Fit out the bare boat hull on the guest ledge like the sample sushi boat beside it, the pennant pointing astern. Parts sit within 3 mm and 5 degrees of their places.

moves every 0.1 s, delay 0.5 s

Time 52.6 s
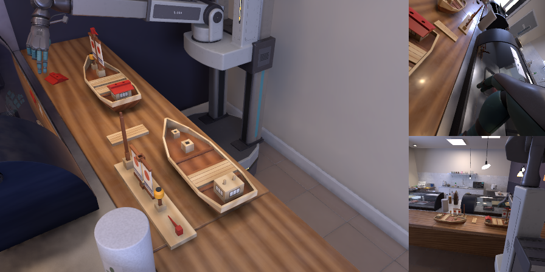C537 R342650577475597504522510403093t515490622i524603619m506605623r491531579l482532570e365605614

R490526549495483500500
R493530546494485501500
R496535539494487501500
R497537531496490500500
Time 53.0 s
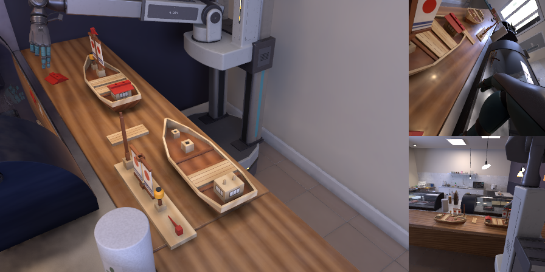C537 R334656598473596497544509410093t515490622i524603619m506605623r491531579l482532570e354610634

R498533519498494500500
R499523508499497500500
R500512502
hold
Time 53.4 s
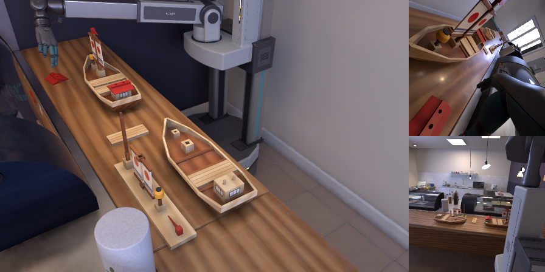C537 R330666619474595483564503423093t515490622i524603619m506605623r491531579l482532570e346622654

R500500500
hold
hold
hold
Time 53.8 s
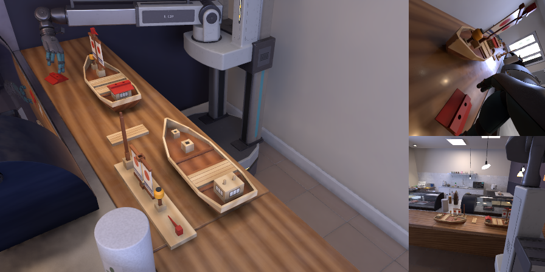C537 R330680628476594475572500430093t515490622i524603619m506605623r491531579l482532570e343635663

hold
R501500499
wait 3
R497505500500499500500
R495511500
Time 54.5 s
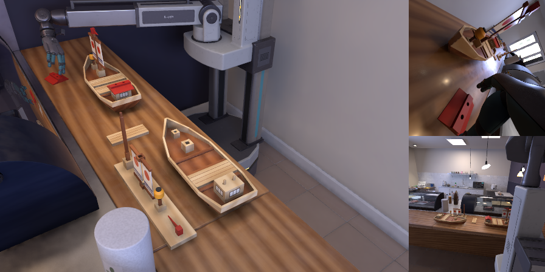C537 R330681628476594476572500430093t515490622i524603619m506605623r491531579l482532570e343635663

R495515500500499500500
R496516500
R498515500
R499511500
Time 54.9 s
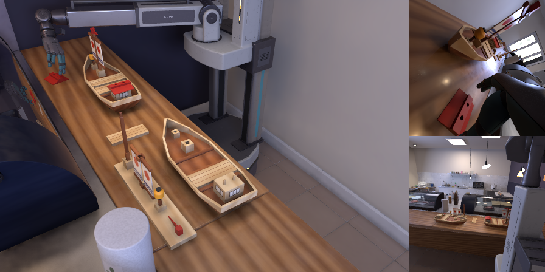C537 R330681628476594476572500430093t515490622i524603619m506605623r491531579l482532570e344635663

R500506500
hold
hold
hold
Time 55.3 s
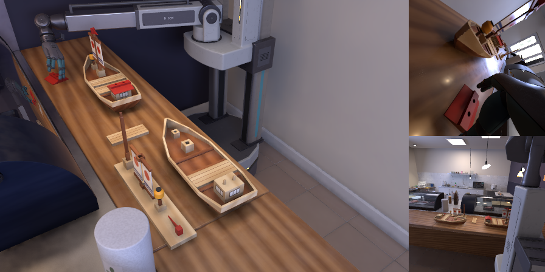C537 R328687628477594475573500431093t515490622i524603619m506605623r491531579l482532570e341640663

Rt500504500i500497501m500497500
R499500500t500507500i500494502m500493500
Rt500510500i500491503m500490500
Rt500511500i500490503m500489500
Rt500503501i500499501m500499500
Rt500509501i500497501m500499500r500499497l501500498
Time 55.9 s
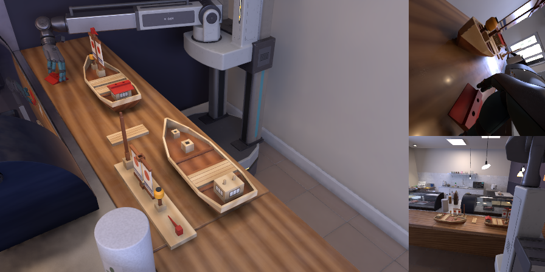C537 R328690628476594475573500431093t515490622i524603619m506605623r491531579l482532570e341643663

Rt501517501i499494501m500496500r501499496l501499496
Rt501519500i499491502m500493500l502499496
Rt501519500i499489502m500492500r500499496l502499496
Rm500492500r500499496l502500496
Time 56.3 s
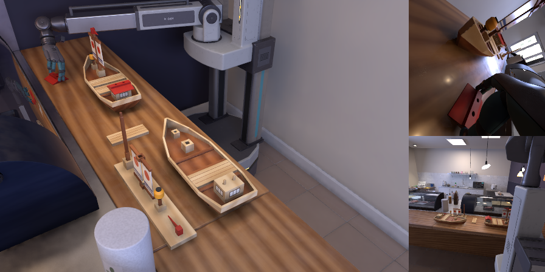C537 R328690628476594475573500431082t515499622i524596622m506595623r491531579l482532570e341643663

Rr500499496l501499496
Rm500492500r500499496l501499496
Rr500499496l500499497
R500495500
R500486500r500499496l500500498
R500474499
